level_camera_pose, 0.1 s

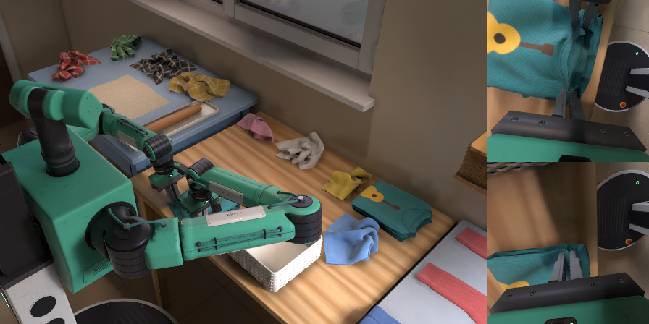R -137 1094 1077, -6 100 6, -73 0 -69, 9. L -231 1094 1174, 19 97 -13, -73 6 -68, 8. Base. Camera 1114, 0 62 78, 100 0 0
R466774519494600506427500431009 L442774543519597487427506432008 B500500500

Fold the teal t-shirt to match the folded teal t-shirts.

R466775519493600506427499431005 L442775543519597487427505432004
